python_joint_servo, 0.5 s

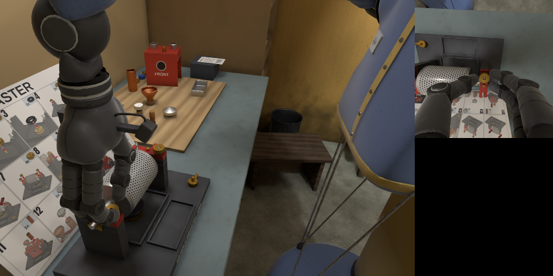R joints 114 -16 -104 83 -72 24 106, 621 375 958, 1 0 -100, 10 99 0, 21, tips 0 -23 176, 15 21 178, -15 21 178. Torso joints 606. Camera 420 673 1293, 13 -83 -55, -98 -18 3
arm.servo_j([1.984, -0.279, -1.820, 1.454, -1.256, 0.427, 1.852])
arm.gripper.move(0.021)
arm.move_thumb(0.000, -0.023, 0.176)
arm.move_index(0.015, 0.021, 0.178)
arm.move_middle(-0.015, 0.021, 0.178)
torso.move(0.606)

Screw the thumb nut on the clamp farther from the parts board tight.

arm.servo_j([2.068, -0.298, -1.918, 1.473, -1.115, 0.510, 0.978])
arm.gripper.move(0.022)
arm.move_index(0.015, 0.022, 0.178)
arm.move_middle(-0.015, 0.022, 0.178)
